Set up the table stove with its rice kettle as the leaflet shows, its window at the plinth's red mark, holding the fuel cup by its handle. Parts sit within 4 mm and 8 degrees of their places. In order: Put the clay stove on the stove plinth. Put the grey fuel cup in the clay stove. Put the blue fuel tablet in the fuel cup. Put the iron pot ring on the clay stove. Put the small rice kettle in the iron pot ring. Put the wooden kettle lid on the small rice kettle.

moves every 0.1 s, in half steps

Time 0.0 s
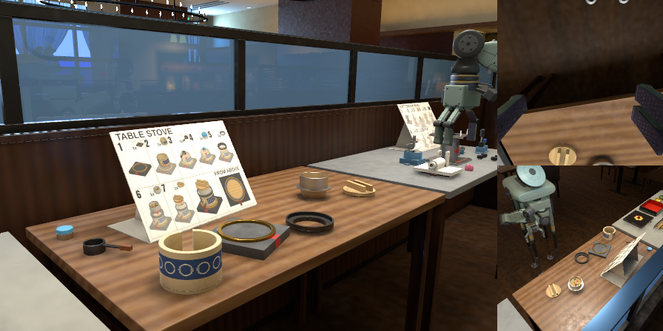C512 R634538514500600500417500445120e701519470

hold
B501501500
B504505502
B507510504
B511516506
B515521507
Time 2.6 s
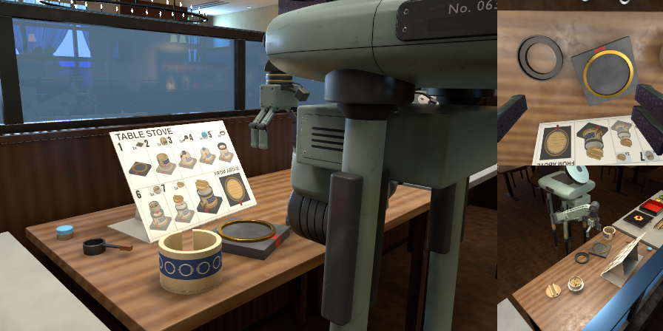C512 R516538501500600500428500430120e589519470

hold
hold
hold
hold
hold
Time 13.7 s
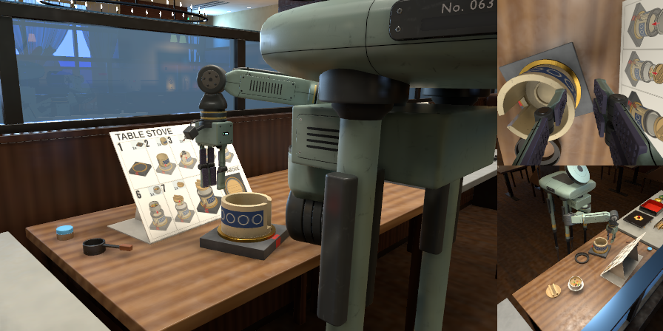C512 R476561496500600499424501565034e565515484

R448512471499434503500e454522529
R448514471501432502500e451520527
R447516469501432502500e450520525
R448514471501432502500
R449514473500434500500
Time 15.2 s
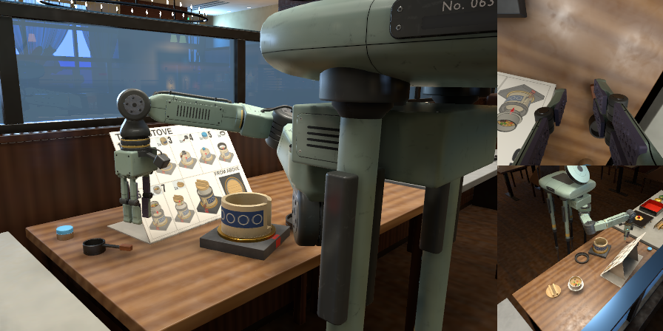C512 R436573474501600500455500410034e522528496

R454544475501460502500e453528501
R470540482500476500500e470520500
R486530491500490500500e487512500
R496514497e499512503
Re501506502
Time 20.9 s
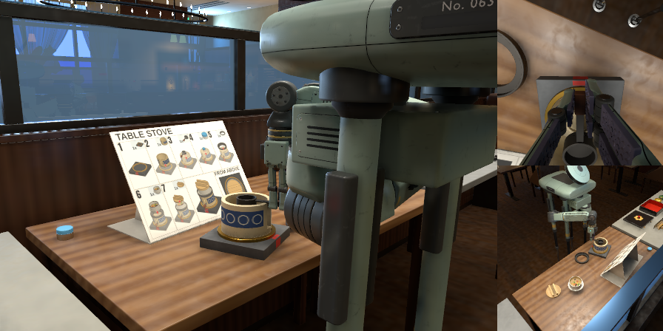C512 R517569482500600500457500410012e602525457

R500552500e507524501
R500548500e506518499
R500536500
R500524500
R500516500
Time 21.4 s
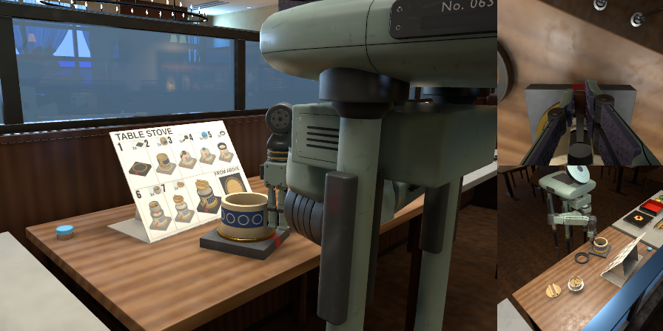C512 R517581482500600500457500410012e603530457

R500512500
R500506500
R500502500
hold
hold
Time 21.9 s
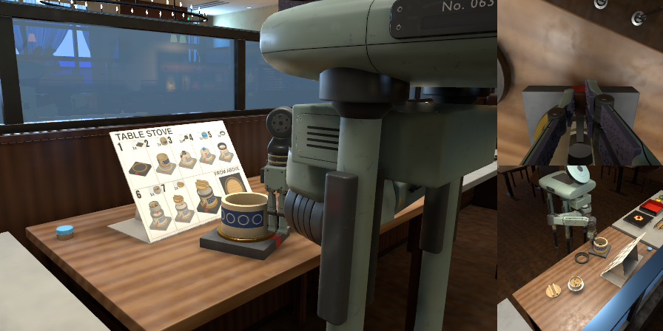C512 R517584482499600500457500409012e604531457

R500502500499500498516
hold
hold
hold
hold
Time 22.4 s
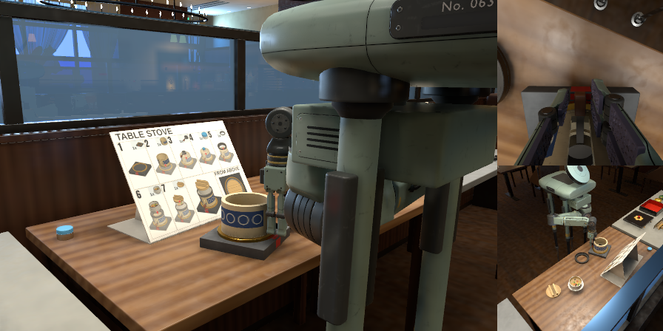C512 R517584482500600500457500409028e603531457

hold
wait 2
R500486500500500500530
R500468500
R496442500
R490422499e487458500
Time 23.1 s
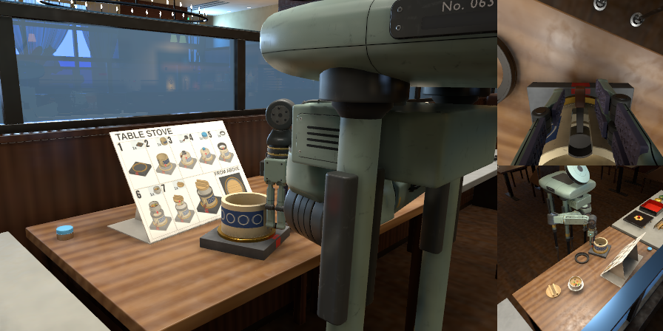C512 R517579482500600500457500410038e603528457

R478406496e476444506
R464402492500500500500e463438515
R440416489e446442534
R419436485e428464561
R402468482e415480575
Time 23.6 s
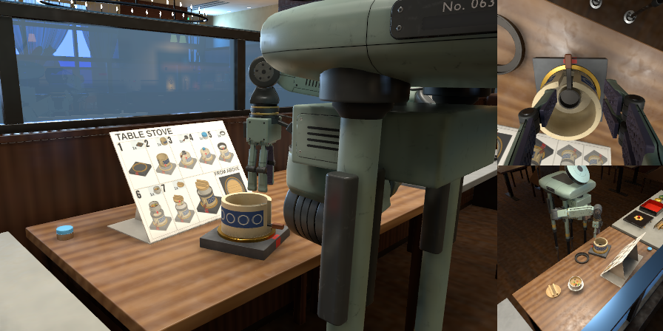C512 R504555480500600500457500410058e591515464

R392494481e404496583
R390514482e399496575
R392522485e402486558
R392524490e398498555
R387524493e387514556
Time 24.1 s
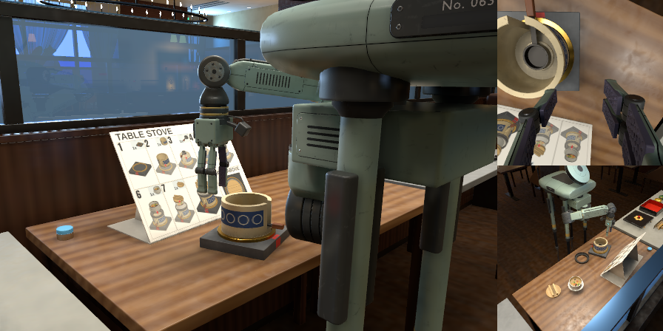C512 R479556476501600500457500410058e565512482

R386526495
R391524500
R393522503e393516528
R388524508e386534529
R387526513
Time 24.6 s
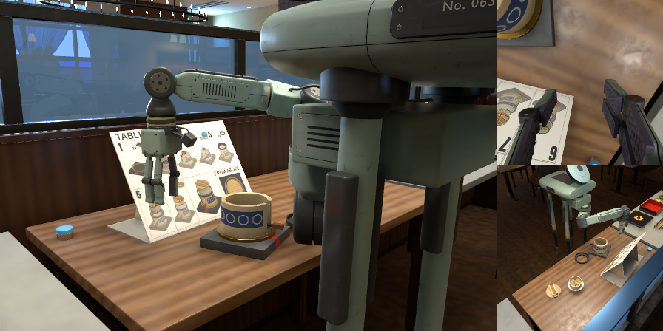C512 R447563476501600499457500410058e534517492

R391526518
R393524521
R395526525e404514490
R395526529e405514483
R395524534e404518479
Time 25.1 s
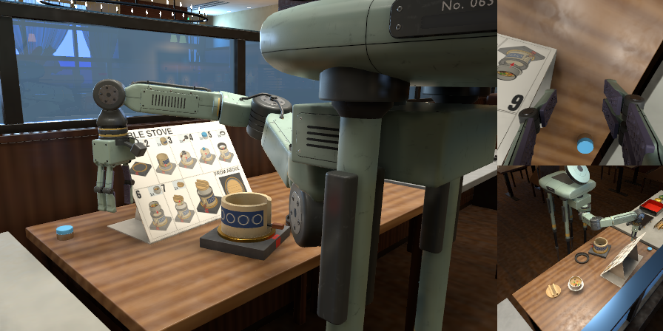C512 R419569482501600499457500410058e507521491

R397524537e402522473
R397524540e402524466
R397528542e398518455
R401530540e397520444
R415532537e403526443
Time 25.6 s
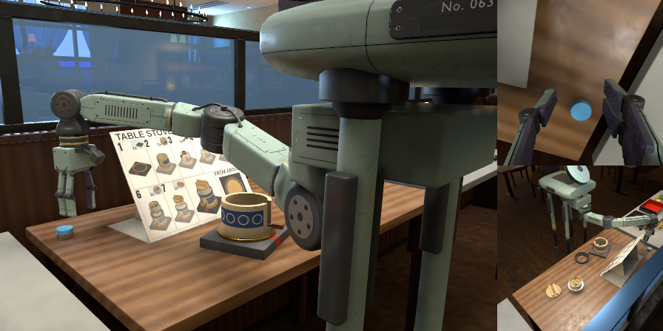C512 R392575492501600499457499410058e480527480

R428536532
R454532520
R479526511
R492514507
hold
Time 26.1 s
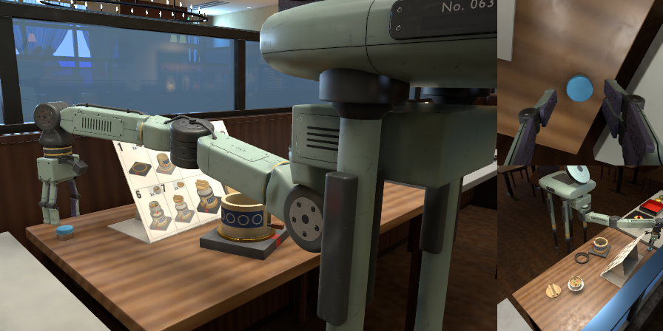C512 R381582496500600499457499410058e467533471

R498502501
hold
hold
R500506500
R500514500
R501524502
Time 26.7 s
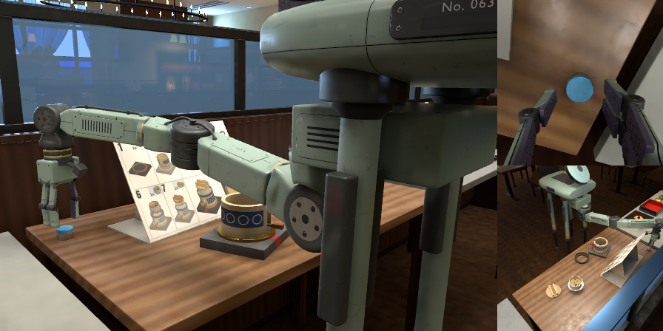C512 R381584496500600500457500410058e467534471

R501530502
R500526500
R499516498
R499508498
hold
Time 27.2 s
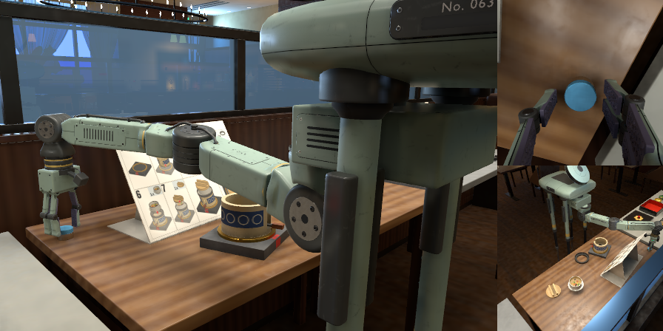C512 R381589497500600500457500410058e468536473

hold
R500498500500500500472
hold
hold
hold
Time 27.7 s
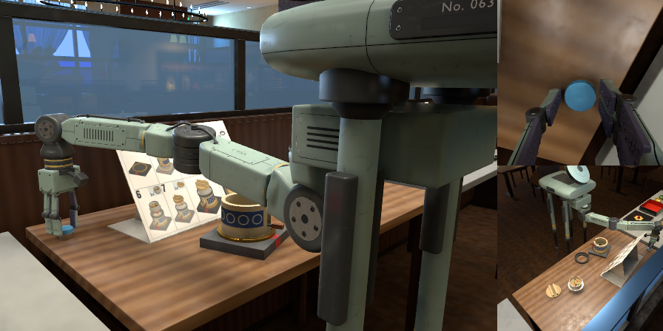C512 R381589496500600500457500410044e468536473

hold
hold
hold
hold
hold
hold
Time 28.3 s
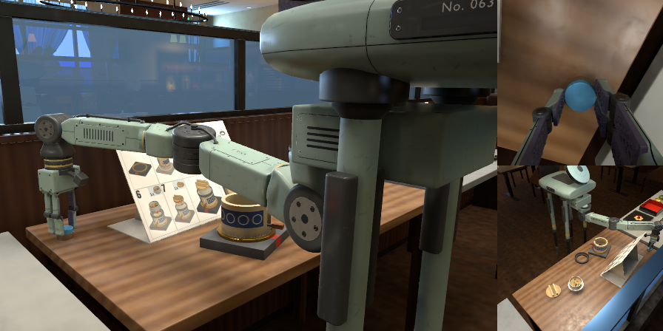C512 R381589496500600500457500410037e468536473

R500488500
R502472499
R517448493
R536436487e541454526
R563438478
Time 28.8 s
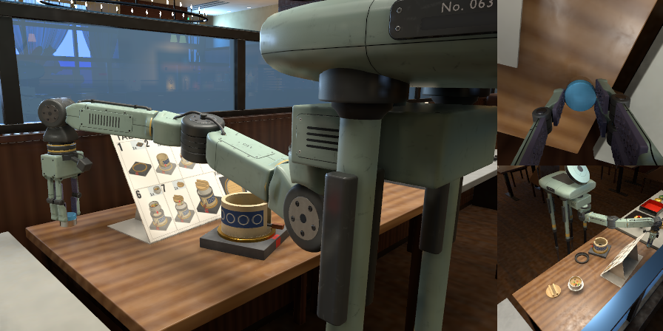C512 R385580495499600500458500409037e473530475

R585450468
R600462462
R604468462e603466544
R605472466e599466533
R606474470e598472527
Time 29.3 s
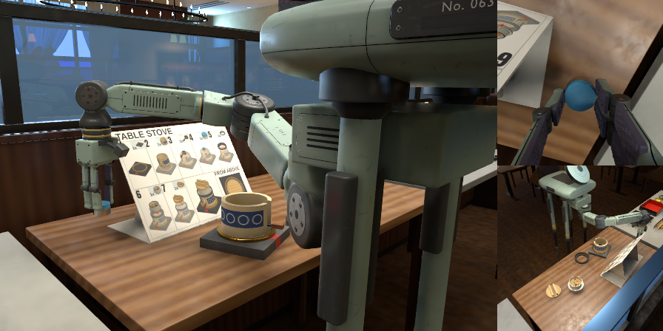C512 R410569486499600501458501409037e500520488

R607474474e599476519
R609472480e601478514
R611472486e602482509
R609474491e601486502
R609474496e601490498
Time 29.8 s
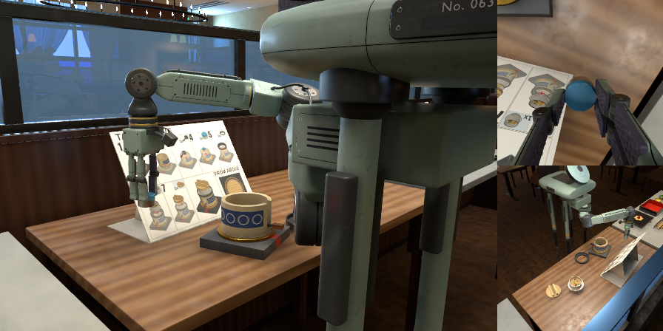C512 R438562481499600501457500409037e528515491

R610472502e603494492
R611472508e604498487
R610474514e601504482
R608474519e600508478
R608474524e597512473
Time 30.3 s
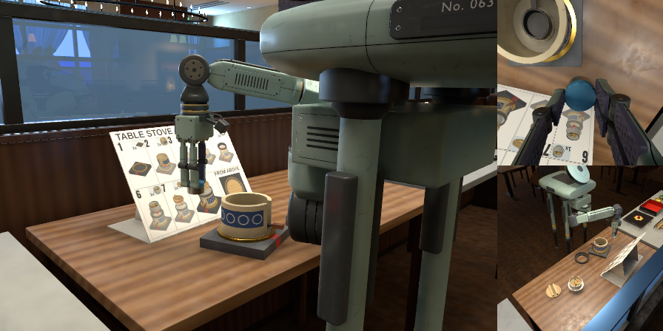C512 R470554484499600500457500410037e556515487

R608478528e591518471
R606484532e588524469
R596504530e584526466
R582528526e576508455
R557550517e558510464
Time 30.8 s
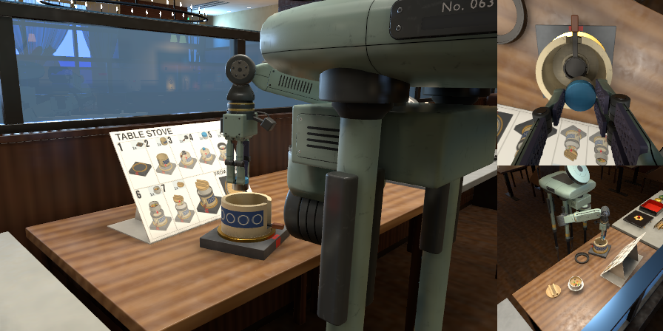C512 R493555491499600500457500410037e579520478

R527560508e531520486
R508554502
R503536501
R500516500
hold
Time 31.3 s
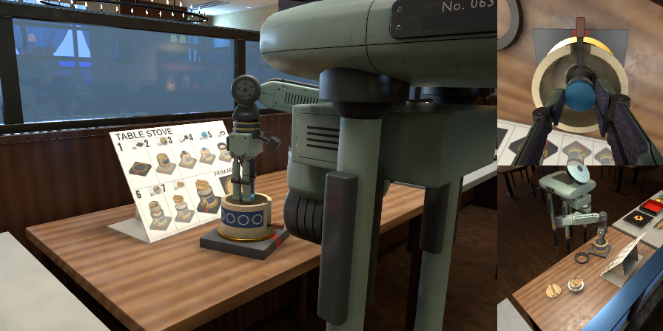C512 R497566492500600500457500410037e584524476

hold
hold
R500512500
R502524499
R502536499
R500538500
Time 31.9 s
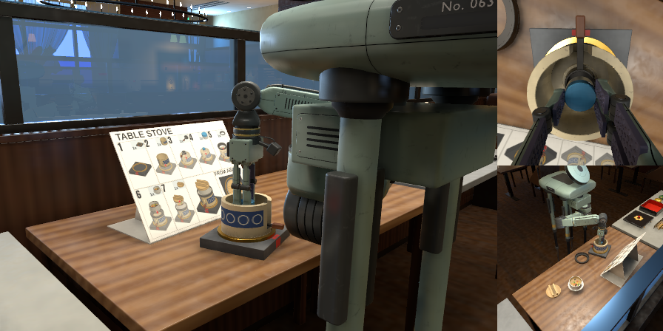C512 R497569492500600500457500410037e584527477

R500532500
R500522500e504504498
R500516500
R500516500
R500516500
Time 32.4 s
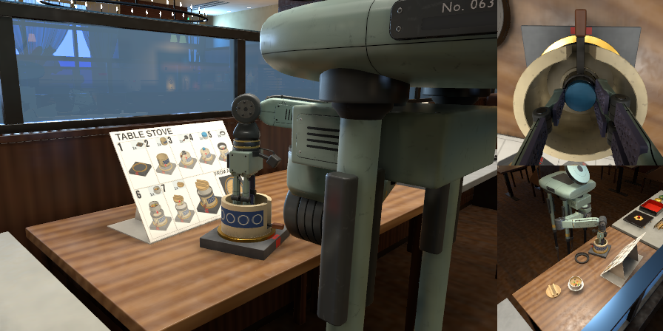C512 R497577492500600500457500410037e585529477

R500514500
hold
R500502500
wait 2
R500502500500500500510
R500502500500500500509
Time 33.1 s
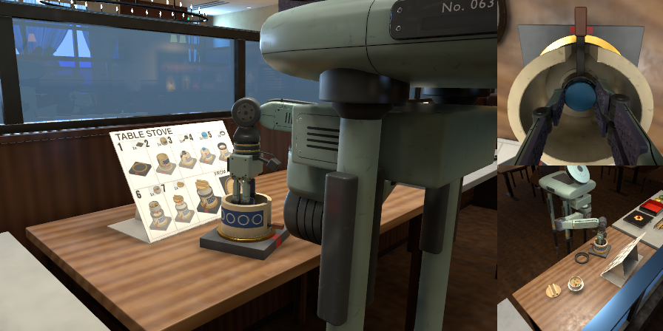C512 R497579492500600500457500410037e585530477

hold
hold
hold
hold
R500486500
R500470500
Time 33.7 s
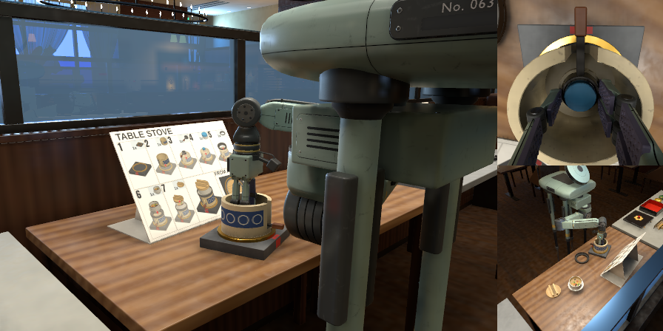C512 R497579492500600500457500410046e585530477

R500444500
R501426502e492462493
R512426509e498464488
R527438520e508478485
R551462540e524496478
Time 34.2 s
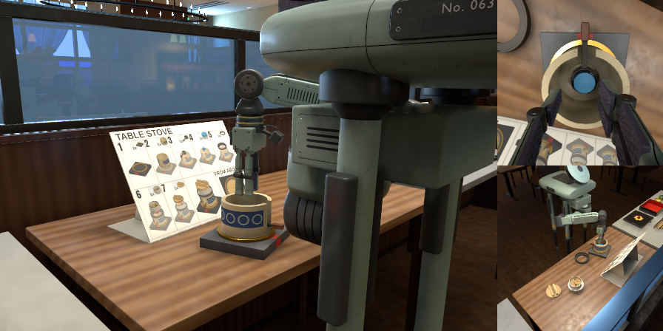C512 R499561494500600500457500410046e585523474

R572482557e539484459
R583500566e545490453
R589508568e540512465
R590516570e535512468
R586518567e527494465
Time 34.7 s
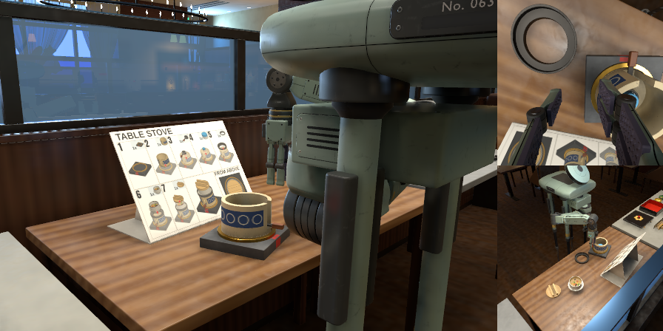C512 R518560509499600499457499409046e595524465

R586522567e522498472
R583530566e521520484
R577546563e519532492
R570562553
R550570539
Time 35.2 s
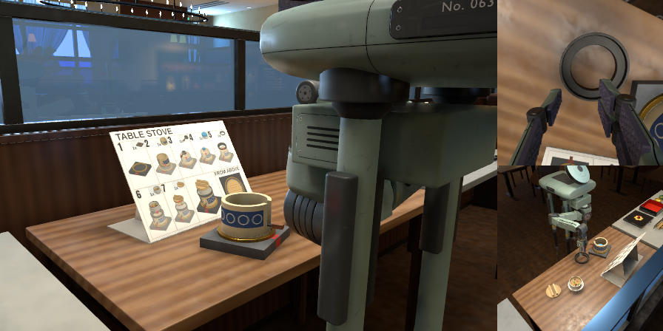C512 R542570527499600499457499410046e600529461

R529570525
R511554512
R504538503e505514497
R500516500
R500506500
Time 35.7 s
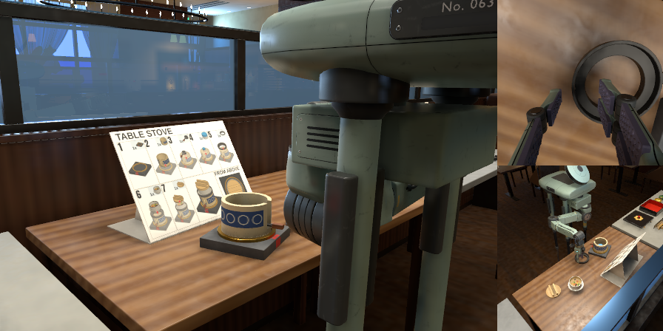C512 R546583530500600500458500409046e602535461

hold
hold
R500510500
R500522500
R500538500
R500544500
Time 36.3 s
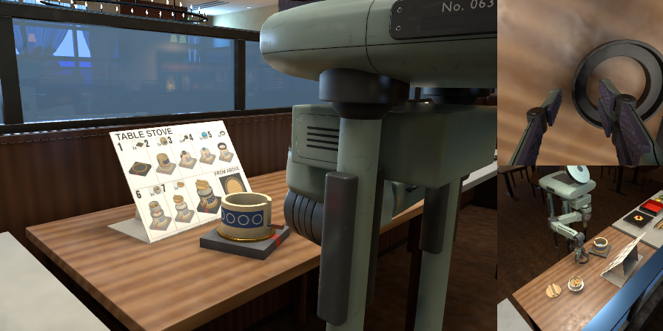C512 R546586530500600500457500410046e602538461

R502538499
R502524499
R500510500
hold
hold
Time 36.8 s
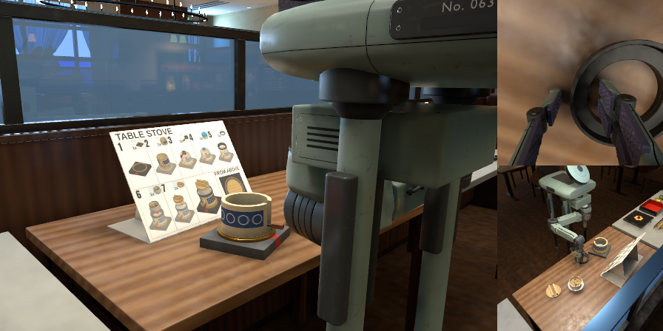C512 R546593530500600500457500410046e603541461

R500500500500500500460
R500500500500500500460
R500500500500500500460
R500500500500500500460
hold
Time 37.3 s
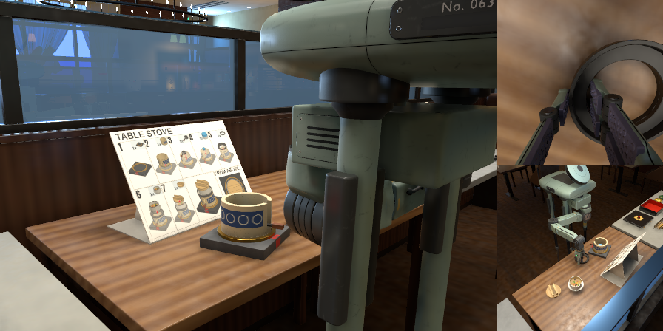C512 R546593530500600500457500409025e603541461

hold
hold
hold
hold
hold
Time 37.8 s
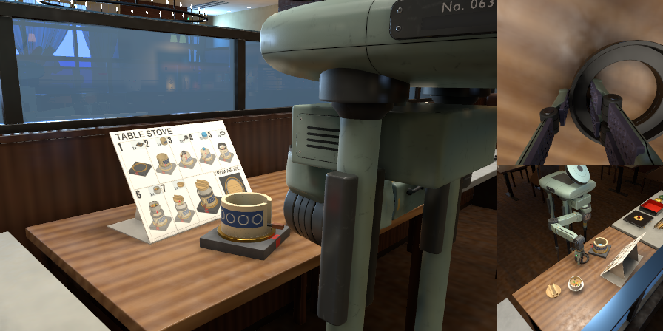C512 R546593530500600500458500409025e603541461

R500494500e501490497
R500486500
R500472500
R500464500
R500466500
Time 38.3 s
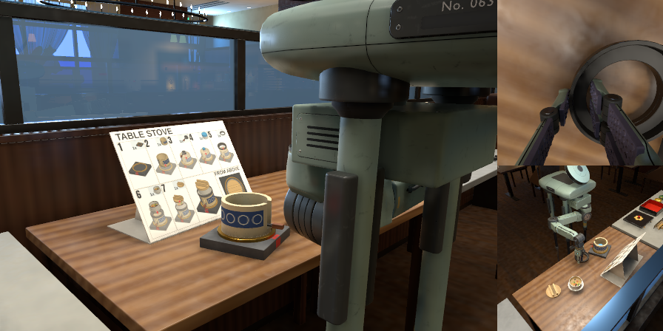C512 R546589530500600501457501410025e603538461

R500476500
hold
hold
hold
R499484498
R499468498
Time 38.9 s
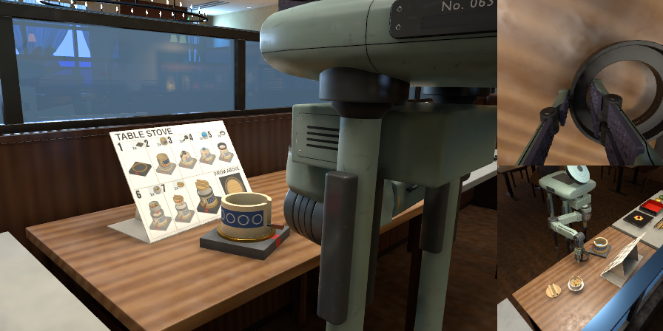C512 R546585530500600500457501410025e602537461

R493442495498500501500e490468503
R483424489e488456502
R464414479e482452505
R447416469498500501500e480456509
R433432459e475460513
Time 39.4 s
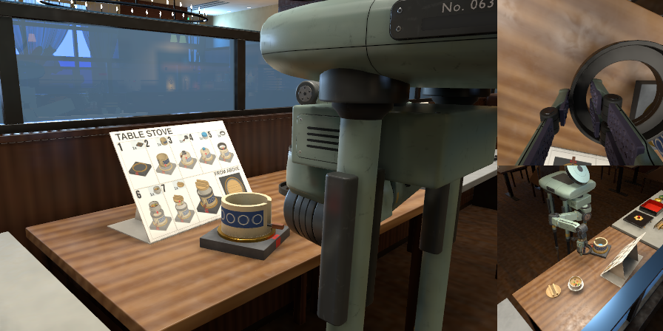C512 R539567526500600500457500410025e599527462

R423448453e475464513
R414462446e473468517
R412472445496500502500e470472521
R410480446e467474522
R412486447e463476524
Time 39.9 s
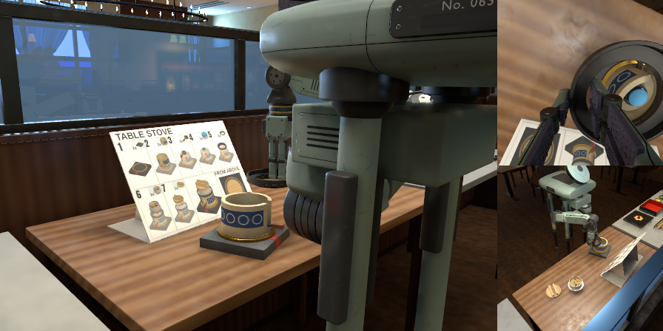C512 R517557512500600500457500410025e591518466

R422494451e465482523
R435504460e470488521
R460512476
R481516490
R495510496
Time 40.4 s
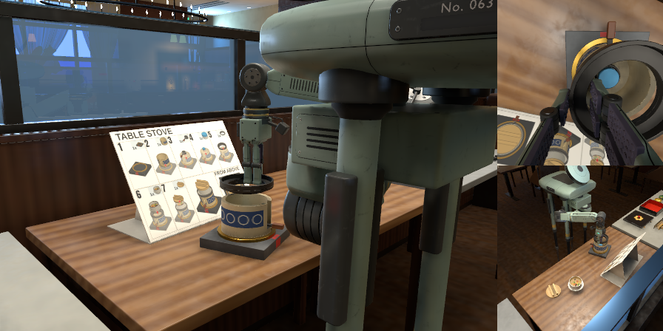C512 R502559504500600500457500410025e585515471

hold
hold
hold
R501506502
R501514502
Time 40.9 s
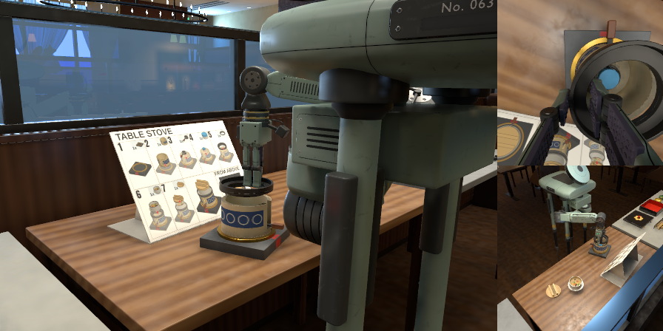C512 R502561504500600500457499410025e585516471

R500520500
R500518500
R500516500
R502514499
R502510499
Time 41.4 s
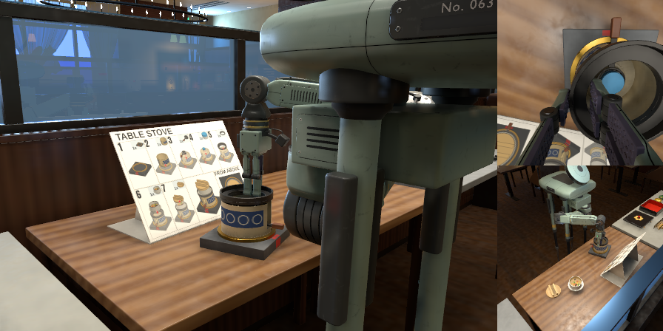C512 R502566504500600500457500410025e586519472

R500506500
R500502500
hold
hold
R500502500501500502515
hold
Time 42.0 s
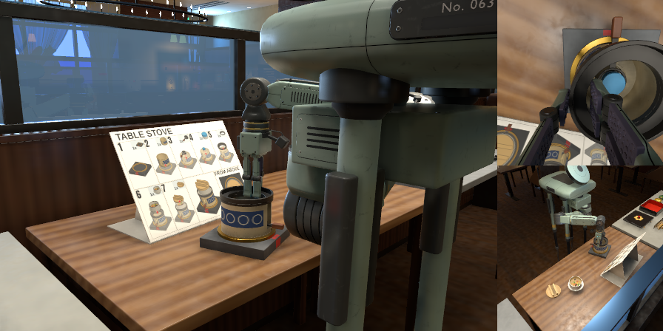C512 R503567504499600500457500410028e586519472

R500502500500500500500
Re499492498
hold
hold
hold
hold
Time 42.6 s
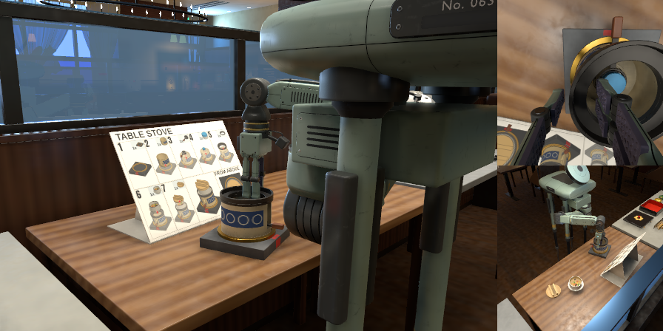C512 R503567504500600500457500410040e586519471

R499488498
R499474498
R500458500
R501448502
R500454500e492478493
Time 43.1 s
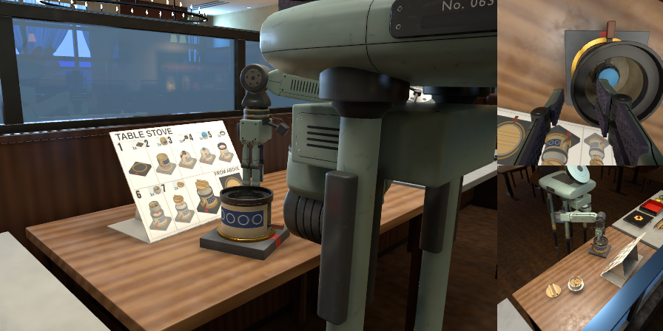C512 R502558504499600500457500410040e585516471

R500472500e494482494
R500488500
hold
R500500500
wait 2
Re499520512
